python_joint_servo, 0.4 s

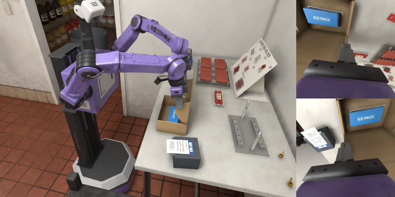R joints 149 16 33 80 -10 -82 48, 580 -156 185, 21 2 -98, -9 100 0, 2. L joints 145 5 41 75 -10 -85 66, 569 57 185, 21 1 -98, -2 100 0, 2. Torso joints 653. Base. Camera 642 -905 774, -22 77 -60, 96 28 1
right.servo_j([2.601, 0.271, 0.577, 1.404, -0.178, -1.434, 0.846])
right.gripper.move(0.002)
left.servo_j([2.533, 0.089, 0.721, 1.306, -0.166, -1.486, 1.149])
left.gripper.move(0.002)
torso.move(0.653)
base.move(0.000, 0.000, 0.000)

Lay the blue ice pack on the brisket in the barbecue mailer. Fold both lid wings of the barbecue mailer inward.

right.servo_j([2.778, 0.234, 0.490, 1.672, -0.332, -1.113, 1.066])
right.gripper.move(0.000)
left.servo_j([2.698, 0.022, 0.652, 1.530, -0.281, -1.217, 1.391])
left.gripper.move(0.000)
